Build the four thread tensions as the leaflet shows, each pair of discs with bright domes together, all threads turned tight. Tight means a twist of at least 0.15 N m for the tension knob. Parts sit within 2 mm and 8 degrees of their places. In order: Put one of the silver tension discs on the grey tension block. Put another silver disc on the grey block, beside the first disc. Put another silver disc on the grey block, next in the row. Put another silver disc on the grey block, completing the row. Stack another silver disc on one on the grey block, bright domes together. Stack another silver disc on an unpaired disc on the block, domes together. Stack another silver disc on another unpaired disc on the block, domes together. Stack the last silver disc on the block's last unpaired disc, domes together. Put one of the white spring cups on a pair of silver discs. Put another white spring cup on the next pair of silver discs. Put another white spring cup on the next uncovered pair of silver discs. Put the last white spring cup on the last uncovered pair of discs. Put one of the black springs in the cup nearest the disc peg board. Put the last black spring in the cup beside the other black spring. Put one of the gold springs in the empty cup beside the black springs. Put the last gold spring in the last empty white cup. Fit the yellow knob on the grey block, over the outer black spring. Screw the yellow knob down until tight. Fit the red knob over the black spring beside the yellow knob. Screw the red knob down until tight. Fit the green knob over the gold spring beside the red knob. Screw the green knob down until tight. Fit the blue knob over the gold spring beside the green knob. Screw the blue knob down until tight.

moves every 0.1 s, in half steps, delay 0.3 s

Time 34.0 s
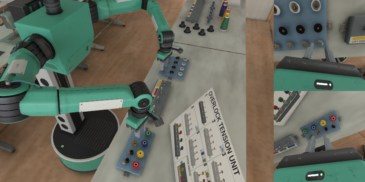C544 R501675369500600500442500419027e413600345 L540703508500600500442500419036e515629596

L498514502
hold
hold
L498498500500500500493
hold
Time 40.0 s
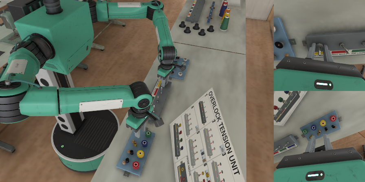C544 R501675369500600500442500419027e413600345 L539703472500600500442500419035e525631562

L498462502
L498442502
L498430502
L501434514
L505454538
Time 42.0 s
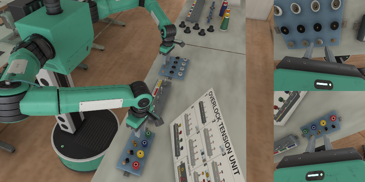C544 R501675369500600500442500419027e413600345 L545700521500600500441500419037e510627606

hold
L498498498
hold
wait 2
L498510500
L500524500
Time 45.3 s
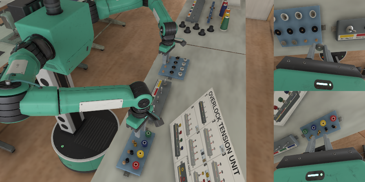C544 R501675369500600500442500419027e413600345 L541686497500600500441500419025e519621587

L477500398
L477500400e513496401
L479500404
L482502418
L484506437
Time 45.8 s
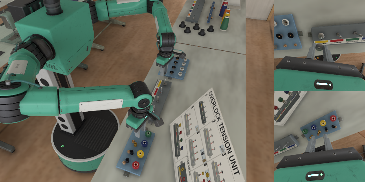C544 R501675369500600500442500419027e413600345 L535686469500600500441500419025e525622561

L491514463
L495520488
L498514500
hold
hold
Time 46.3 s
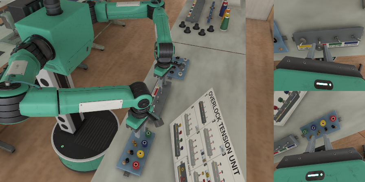C544 R501675369500600500442500419027e413600345 L532689454500600500441500419025e526623547

hold
hold
L500498504
L500498506
hold
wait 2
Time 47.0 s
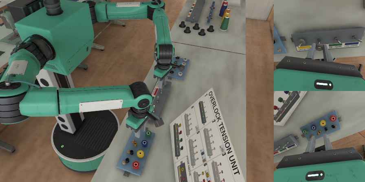C544 R501675369500600500442500419027e413600345 L532690455500600500441500419025e526624547

L500508502
L500518502
L500518502
L500510502
L498508502
L498508502
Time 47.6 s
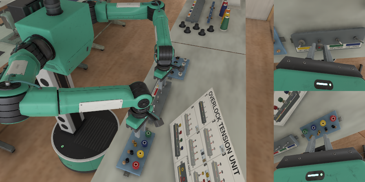C544 R501675369500600500442500419027e413600345 L532693455500600500441500419025e526625547

L500514502
L500518502
L498522504
L498522504
L500522504
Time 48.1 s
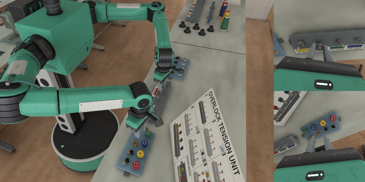C544 R501675369500600500442500419027e413600345 L533696455500600500441500419025e526627546

L500522502
L498518502
L498512502
hold
hold
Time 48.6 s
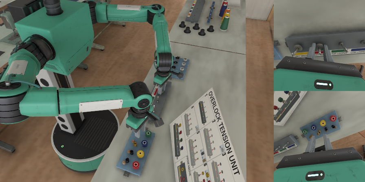C544 R501675369500600500442500419027e413600345 L532703455500600500441500419025e526631546

L500500502500500500512
hold
hold
hold
L498492502
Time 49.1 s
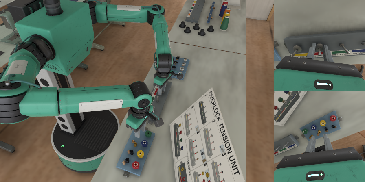C544 R501675369500600500442500419027e413600345 L533704455500600500441500419037e526631546

L498470502
L498446504
L500432504
L501430510
L507446539
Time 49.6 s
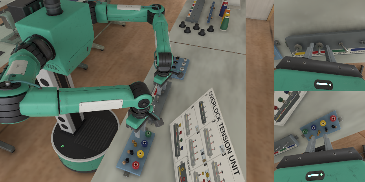C544 R501675369500600500442500419027e413600345 L532698455500600500441500419037e526628546

L515466573
L521484598e496486590
L522494608
L522504610
L524508608
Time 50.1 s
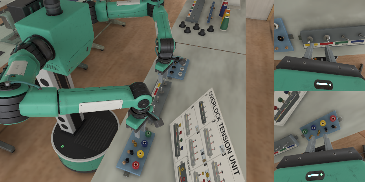C544 R501675369500600500442500419027e413600345 L535686468500600500441500419037e525622560

L524514608
L522518608
L522520608e468506588
L522518608
L522518608
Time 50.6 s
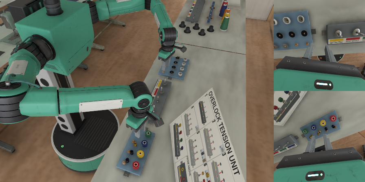C544 R501675369500600500442500419027e413600345 L542689497500600500441500419037e519624587

L521520606
L521520598
L518520585
L512524559
L506524532
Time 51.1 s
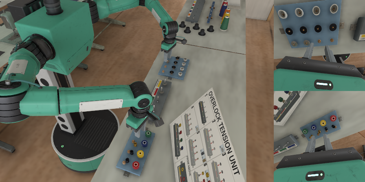C544 R501675369500600500442500419027e413600345 L548695525500600500441500419037e508626608

L501516512
hold
L498498500
hold
hold
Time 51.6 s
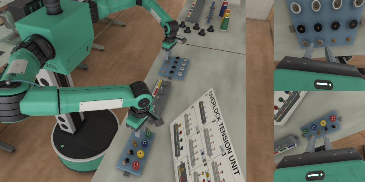C544 R501675369500600500442500419027e413600345 L550700534500600500441500419037e504628613

hold
hold
L496498498
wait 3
L500512500e507498492
L500524500
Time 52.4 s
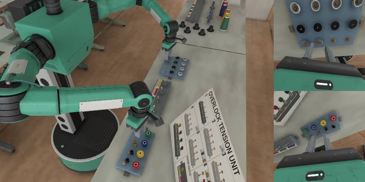C544 R501675369500600500442500419027e413600345 L550700534500600500441500419037e504628613

L498528500
L498526502
L498520502
L498516500
L498510500
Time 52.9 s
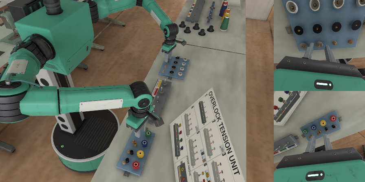C544 R501675369500600500442500419027e413600345 L550706534500600500441500419037e505629612

hold
hold
L498498500500500500493
hold
hold
L498498500500500500493
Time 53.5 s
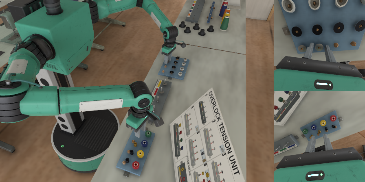C544 R501675369500600500442500419027e413600345 L550708534500600500441500419037e505630612

hold
L498496502500500500493
hold
L498498500
hold
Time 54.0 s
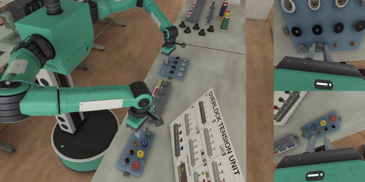C544 R501675369500600500442500419027e413600345 L550708534500600500441500419026e505630612

hold
hold
L498474500
L498446498
L495422486
L490412469
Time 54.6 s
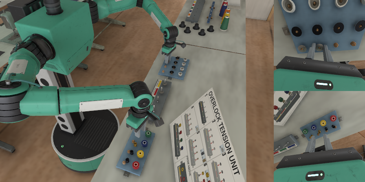C544 R501675369500600500442500419027e413600345 L550706534500600500441500419025e505630612

L484424445500500500500e525474466
L479446422e536478446
L475472406e543484431
L473490402e544490423
L473494400
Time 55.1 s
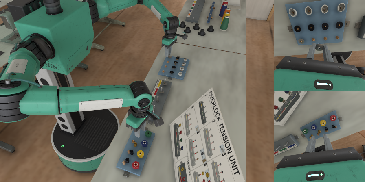C544 R501675369500600500442500419027e413599345 L547687522500600500441500419025e509623607

L471496400
L471498400
L471500400
L473500400
L471498400
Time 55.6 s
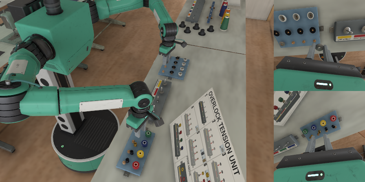C544 R501675369500600500442500419027e413600345 L540686495500600500441500419025e520622585

L471498402e517500401
L473498402e511494401
L473498402
L473498402
L473498402
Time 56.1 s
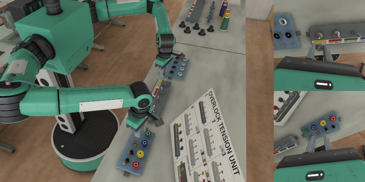C544 R501675369500600500442500419027e413600345 L534686468500600500441500419025e525621559

L475500408
L477504424
L482508443
L490514467
L497518490
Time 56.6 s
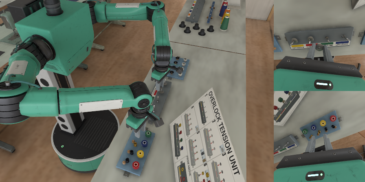C544 R501675369500600500442500419027e413600345 L527687442500600501441500419025e524623534

L498512500
hold
hold
hold
hold
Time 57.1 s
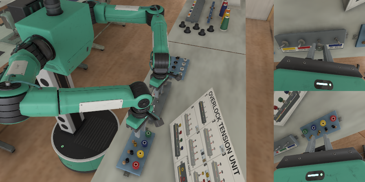C544 R501675369500600500442500419027e413600345 L526690437500600500441500419025e523625530

L500498504
L500500506
L500498506
hold
hold
hold
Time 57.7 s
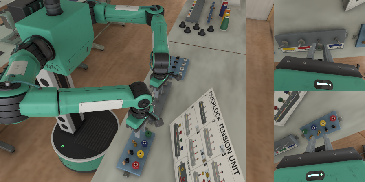C544 R501675369500600500442500419027e413600345 L526690437500600500441500419025e524625530

L498508504
L498516504
L498514504
L500508502
L498506502
L498508502
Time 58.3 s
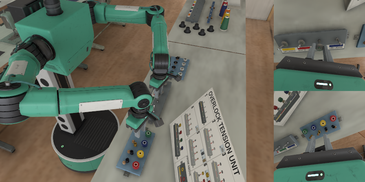C544 R501675369500600500442500419027e413600345 L526693438500600500441500419025e524626530

L498514504
L500520504
L500522502
L498522502
L498522502
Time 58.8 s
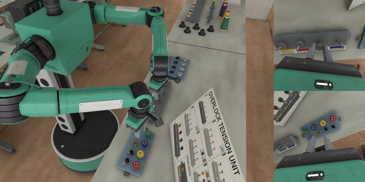C544 R501675369500600500442500419027e413600345 L526696438500600500441500419025e524628530

L500520504
L500516504
L500512502
hold
L498500502
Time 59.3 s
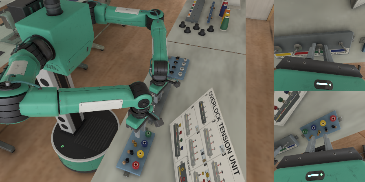C544 R501675369500600500442500419027e413600345 L526702438500600500441500419025e523631529

hold
hold
L500498504500500500512
hold
hold
